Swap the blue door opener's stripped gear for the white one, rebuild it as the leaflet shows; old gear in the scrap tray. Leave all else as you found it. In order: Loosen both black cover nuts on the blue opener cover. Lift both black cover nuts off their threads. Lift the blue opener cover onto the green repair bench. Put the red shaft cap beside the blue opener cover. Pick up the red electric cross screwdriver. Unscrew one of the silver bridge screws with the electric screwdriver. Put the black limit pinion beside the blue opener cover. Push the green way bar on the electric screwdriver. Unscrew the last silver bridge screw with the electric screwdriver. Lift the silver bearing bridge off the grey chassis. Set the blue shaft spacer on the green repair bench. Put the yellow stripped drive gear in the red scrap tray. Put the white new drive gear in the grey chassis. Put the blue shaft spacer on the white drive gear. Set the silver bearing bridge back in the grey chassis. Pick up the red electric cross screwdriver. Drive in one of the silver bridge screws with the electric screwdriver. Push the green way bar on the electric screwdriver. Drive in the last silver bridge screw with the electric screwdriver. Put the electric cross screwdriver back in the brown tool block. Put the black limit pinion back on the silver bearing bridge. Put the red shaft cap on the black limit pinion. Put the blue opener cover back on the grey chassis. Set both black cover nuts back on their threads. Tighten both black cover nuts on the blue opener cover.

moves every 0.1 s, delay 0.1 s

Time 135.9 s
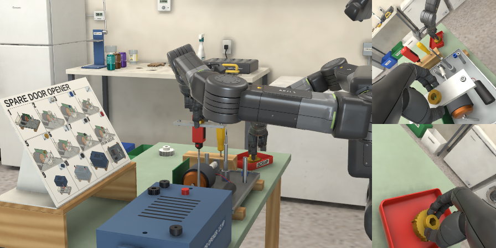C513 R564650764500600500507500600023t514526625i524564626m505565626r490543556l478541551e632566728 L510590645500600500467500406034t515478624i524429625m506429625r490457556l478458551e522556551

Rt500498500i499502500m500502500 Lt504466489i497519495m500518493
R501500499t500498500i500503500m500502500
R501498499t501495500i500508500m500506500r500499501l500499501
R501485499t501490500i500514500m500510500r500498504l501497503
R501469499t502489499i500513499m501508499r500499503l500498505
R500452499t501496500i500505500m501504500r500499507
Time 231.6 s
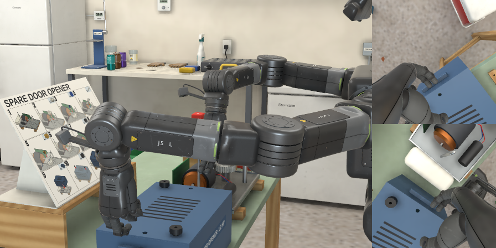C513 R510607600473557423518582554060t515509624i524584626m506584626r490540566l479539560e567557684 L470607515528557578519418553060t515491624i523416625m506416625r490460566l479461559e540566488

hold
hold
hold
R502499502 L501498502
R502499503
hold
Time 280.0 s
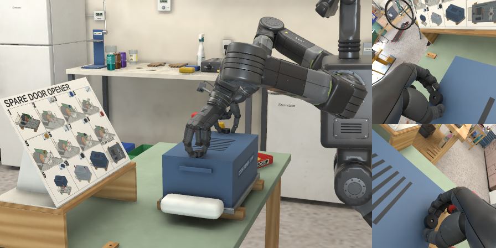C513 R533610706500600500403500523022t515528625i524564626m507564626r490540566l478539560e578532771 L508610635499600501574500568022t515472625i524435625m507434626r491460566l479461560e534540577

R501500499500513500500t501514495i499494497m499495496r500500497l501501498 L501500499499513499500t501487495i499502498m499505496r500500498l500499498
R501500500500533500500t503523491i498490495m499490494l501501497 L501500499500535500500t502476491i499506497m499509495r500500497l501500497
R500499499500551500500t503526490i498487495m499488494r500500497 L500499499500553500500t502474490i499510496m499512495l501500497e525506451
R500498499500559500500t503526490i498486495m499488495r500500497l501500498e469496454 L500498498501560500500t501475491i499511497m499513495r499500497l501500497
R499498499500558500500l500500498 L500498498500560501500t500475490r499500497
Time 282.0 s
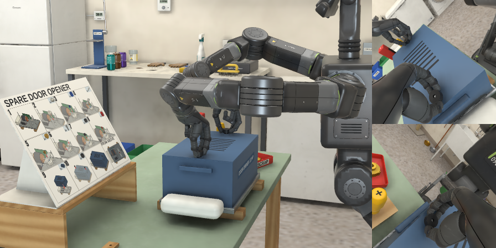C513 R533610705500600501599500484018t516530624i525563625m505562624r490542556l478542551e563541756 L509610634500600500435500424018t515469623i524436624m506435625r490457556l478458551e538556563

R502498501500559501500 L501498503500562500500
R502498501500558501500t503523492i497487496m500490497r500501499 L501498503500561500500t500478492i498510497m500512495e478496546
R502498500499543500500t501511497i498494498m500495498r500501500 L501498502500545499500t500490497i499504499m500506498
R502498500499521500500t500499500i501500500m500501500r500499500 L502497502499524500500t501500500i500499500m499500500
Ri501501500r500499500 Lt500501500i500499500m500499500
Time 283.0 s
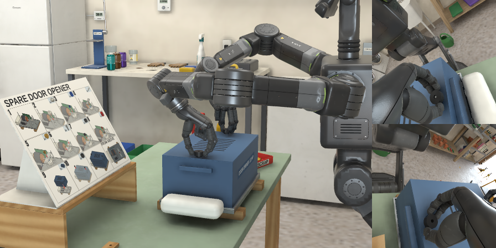C513 R533610705500600500551500414027t515526624i525567625m505567625r490542556l478542551e575538770 L509610635500600500400500506027t515473623i524432625m506430625r490457556l478458551e529554580

Ri499503500r500499505l501498506 Lt500504501i500498501m500499500r500502507l501502506
R501499500500494500500l500499503 L501499500500493500500l500501503
R501499500500474500500r500501504l500500503e484503483 L501499500500473500500r500500502l501502503
R501499500500454500500l500500502 L501499500500452500500r500500502l501501503
R500499498500444500500l501499502 L501499498501441500500r500500502e520502458
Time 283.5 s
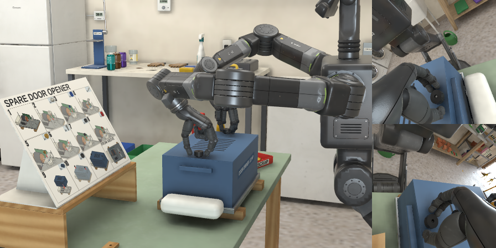C513 R533610706500600500567500426034t515522624i524571625m506571625r490541563l478540557e570540765 L509610635500600499401500485034t514478624i524429626m506429625r490459563l478461557e532555575

R501499498500440500500r500500502l501500501 L501499498501437500500
R501499499501441500500l500500501 L501498499501438500500r500500502e531500452
R502499501501440500500r500499501l500500501 L502498500500438500500l500500501
R501499501501442500500 L502497501500440500500r500501501e536496459
R501499501500443500500e492494476 L502498501501441500500
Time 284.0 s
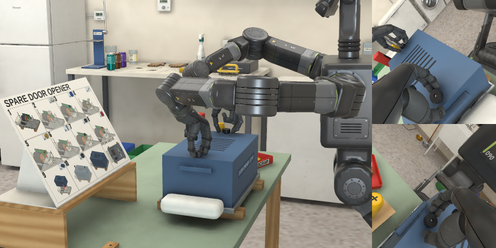C513 R533610705500600500600500503034t515522624i524571625m506571625r490541566l478539559e561541752 L508610634500600499452499413034t515478624i524429626m506429625r490459566l479461559e543555557

R501499501500448500500 L501498501501447501500
R501498501501452500500 L501498501501453501500e522490483
R501500501501453500500 L501499502500456501500
R501499501500453500500 L501498502500459500500
R501499501500451500500 L502499502500459500500
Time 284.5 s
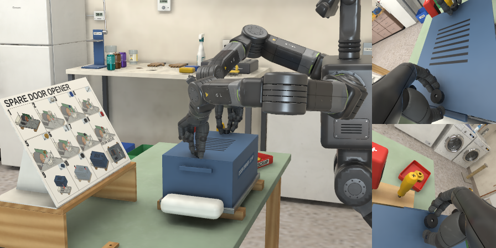C513 R533610705500600500555500583034t515522624i524571625m506571625r490540566l479539560e559538744 L508610634500600500542500409034t515478624i524429626m506429625r490460566l479461560e556551546

R502499501500451500500e507488505 L502498501500457500500e499500500
R502499500500451500500 L502499501500455501500
R501499501500451500500 L500498501500452501500
R501499501500449500500 L500499501500449500500
R501499502500448500500 L500498501500445500500e469480538
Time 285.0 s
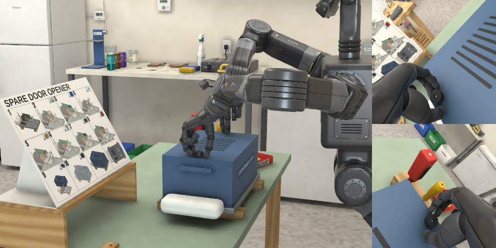C513 R533610705500600500476500597034t515522624i524571625m506571625r490540566l479539560e564533750 L509610634500600500592500461034t515478624i524429626m506429625r490460566l479461560e551549551

R502499501500445500500 L501499502499442500500
R501499501500443500500e527497540 L500498502499439500500
R502499500499441500500 L501500501499438500500
R501499500499451501500t500504500i500496500m500496500 L501499500499448500500t500495500i500506500m500505500
R502499501499472501500t500510500i500490500m500491500 L502499500498469500500t500489500i500511500m500510500e486497529
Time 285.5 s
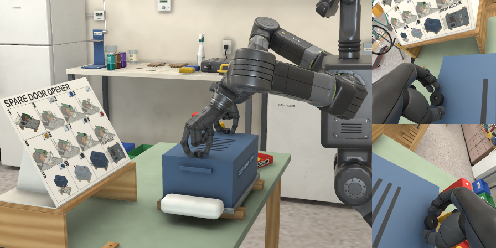C513 R533610705500600500408500538034t515522624i524571625m506571625r490540566l479539560e576533769 L508610635500600501584500554034t515478624i524429626m506429625r490460566l479461560e535542574

Rt500511500i500489500m500490500 L502499500t501497500i500502500m500501500
R501499499500499500500t500503500i500499500m500499500 Lt501488497i499506498m500505498r500500498l500499498
R501499498500510500500t501511496i499497498m500497498r500500498l500500498 L501500498500511499500t502479493i498509497m499509496r500500497l501500497
R501500499500531500500t502521492i498492496m499492496r500500497l501500497e479493473 L501500499500532499500t502479493l501500497e514502472
R500499499500549500500t503526490i498488496m499489495 L501499498500551499500t502479493i499509497r500500497l501500497
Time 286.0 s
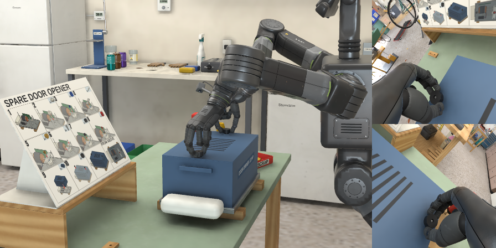C513 R534610706500600500405500531021t515529624i524565625m506565625r490540565l479539559e575533768 L509610635500600500579500561019t515470624i523437625m506436624r490460564l479461557e536542573

R499498499501558500500t503524491r500500497l501501497 L501499498501560500500t502477492i499510496m500509496r500500497e533512444
R499498500501559500500t504525491i498487496m500489496r500500497 L500499498501561500500t501475491i498512496m500510496l500500498
R499498500501557500500i498487496l500500498e477503463 L500499499501558501500r500500497l500500498
R500499501500554500500r499500497l500500498 L500499500500555501500i498512496l500500498
R500499501500551500500 L500499500501550501500r500499497l500499498
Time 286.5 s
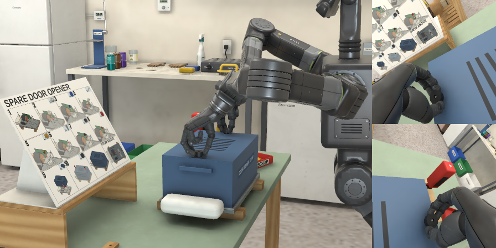C513 R534610705500600500459500591018t514530624i524564625m506563624r491540561l479540555e565533752 L509610635501600500598499479018t517470624i523437625m505437624r491460560l479461554e548547553

R500499502500549500500r500501497l500501498e490506482 L499499500501546500500e518509482
R500499502501549500500e494497481 L499499500501543500500t499476490l500499499
R500498502500550500500 L499499501500542500500r499499499l500499499
R500498501500552500500t505526490r499501498l500501499 L499499501501543500500
R500499502500550500500e497507500 L499499501501544500500t498477491r499499499l500499499
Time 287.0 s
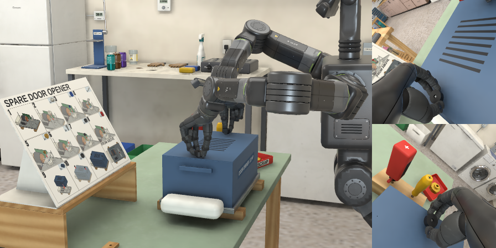C513 R534610705500600500546500589018t514530624i524564625m506562624r490541557l479541552e560536743 L509610634500600499550499413018t517469623i524436625m505436624r490459557l479459552e556553546

R500499502500549500500 L499499501501546500500
R500498502500551500500t506525490r500502499l500501499 L500499501500550500500
R501498502500554500500 L500499501500554500500t497477491r500498499
R501499502500558500500 L500499501500559499500
R501499502499560500500 L500498502501562499500e464502542
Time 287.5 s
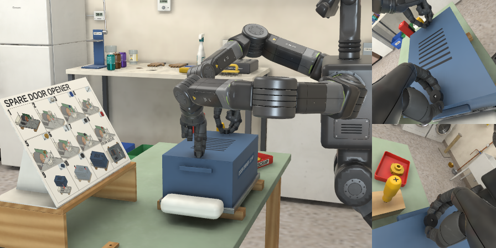C513 R533610705500600501594500533018t514530624i524564625m506563624r490543556l478542551e560538746 L509610634499600499480499402018t517469623i524436625m505436624r490458556l478459551e548555552

R502498502499560500500 L501498502500563499500
R502498501499560500500 L501498502500562500500e469498548
R502498500500561500500 L501499502500563500500
R502498500499559500500 L502498501500562500500e477497547
R501498499499544501500t511525491m499487494 L502498501499547499500t495477491i498514495
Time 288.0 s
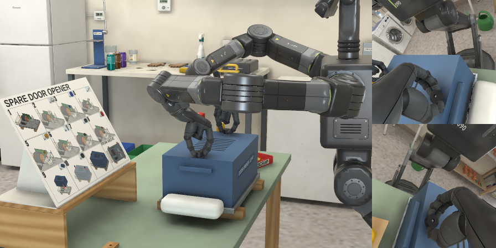C513 R533610706500600501573501432017t510531623i524562624m506564625r490543556l478542551e571538766 L508610635499600501403500476017t519469623i524435625m505437624r490457556l478459551e531556576

R501498499499523501500 L502498500499524499500
Rt515525491m499485493 Lt490476491i498515495m501507497
hold
hold
Rt511517495i498493498m500491496 Lt493485495i499510497m501504498
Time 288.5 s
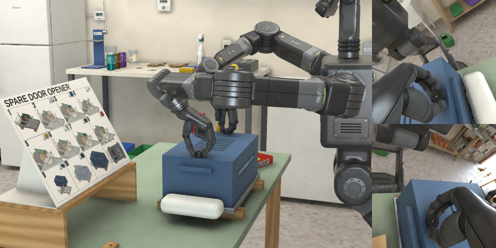C513 R534610706500600500550500413017t509531623i525562624m506565625r490543556l478542551e575536770 L508610635500600500400500506017t521469624i523435625m505438624r490457556l478459551e529555580

R501498499500500500500t502504499i499498499m500498499 Lt498496499i500502499m500501499
Rt500499500i500501500m500501500 Lt500501500i500499500m500499500
Rt500499500i500501500m500501500 Lt500501500i500499500m500499500
Rt501499500i500502500m500502500 Lt499502500i500498500m500499500
R501497500t501501500i499500500m500501500 L501497500t499500500i500499500m500501500
R501486501500499500500t501496500i500504500m500505500 L501486500500499500500t499504500i500495500m500496500
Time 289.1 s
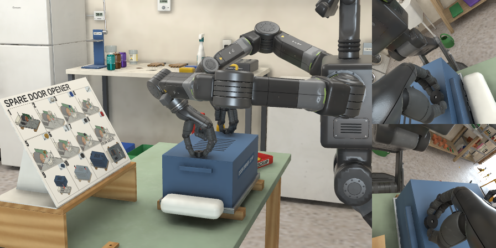C513 R533610705500600500550500413023t509528623i525564625m506567625r490543556l478542551e575536769 L509610635501600500400501507023t521472624i523433625m505436624r490457556l478459551e529555580

R503474501500495500500t504488500i500511500m500510500r500499502l500499501 L502474499500494501500t496512500i500490500m500488500r500501502l501502503
R508467502500481500500t505482501i500516501m500515501r500498506l500498503 L504467494500480501500t496516500i500485500m501480500r500502506l500502505
R513469504500465500500t505483501i499517501m500515501r500498504l501498506 L508468489500466500500t496516500i500485500m501482500r500502504l500501504e517488468
R515473504500456500500t503490500m500509500r500498506l501499503 L508473486500457500500t497510500i500491500m501490500r500502506l500500502e523491459
R515477504501454500500t501496500r500499505l501498503 L509477486500455500500r500501505l501500502e527492457
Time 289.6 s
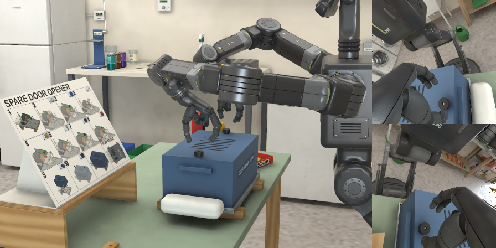C513 R537597707500600500579500438060t514509624i524584626m506584626r490541561l478540555e574533766 L511597632500600500405499469060t517490624i523415625m506415624r490459561l478460555e535550570

R516480505501454500500r500499505l501498503 L509480486500454499500m501499501e530498456
R516481506501453500500r500500502 L509480486501453499500e534498456
R517482506500453499500r500500501 L509482487501454500500r500500501l500500502e537500458
R517483506500453499500l500501501e498486484 L510482487500454500500
R516484506500454500500e505472479 L510483487500454500500l500500502
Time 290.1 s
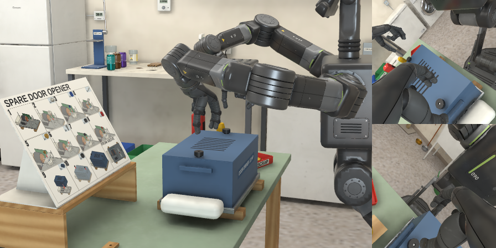C513 R544588709500600499599500511062t514508624i524585626m506585625r490540566l479538558e571528758 L514588625500600500454500411062t515492624i523415625m507414625r490460566l478461558e552549550

R516482507501457500500l500501501e513463479 L509481487500457500500
R518481507501471500500e518465486 L510481485500471500500
R519481507501486499500e518477497 L511481485500487500500
R512487506500497500500e512488502 L507486491500497500500
R505495504
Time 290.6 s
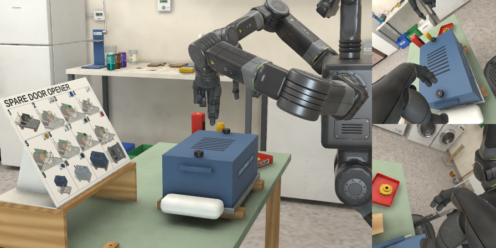C513 R552580712500600500586500551062t514508624i524585626m506585625r490540566l479539559e578515754 L519580618500600500494500400062t515492624i523415625m507414625r490460566l478461559e564552540

L500498501
hold
hold
hold
R502499501
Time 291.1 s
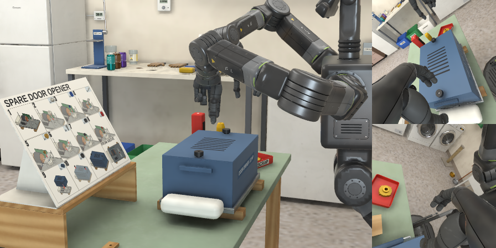C513 R552580712500600500587500550062t514508624i524585626m506585625r490540566l479539559e578515754 L519580618500600500494500400062t515492624i523415625m507414625r490460566l478461559e564552540

hold
hold
hold
hold
hold
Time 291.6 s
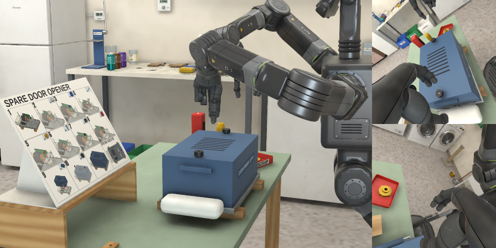C513 R552580712500600500587500550062t514508624i524585626m506585625r490540566l479539559e578515754 L519580618500600500493500400062t515492624i523415625m507414625r490460566l478461559e564552540

hold
hold
hold
hold
hold
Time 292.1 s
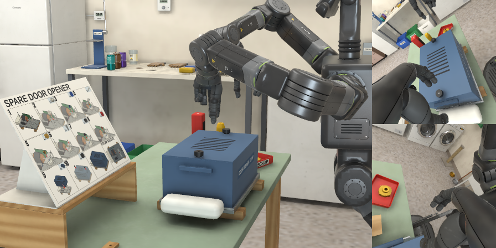C513 R552580712500600500587500550062t514508624i524585626m506585625r490540566l479539559e578515754 L519580618500600500493500400062t515492624i523415625m507414625r490460566l478461559e564552540

done
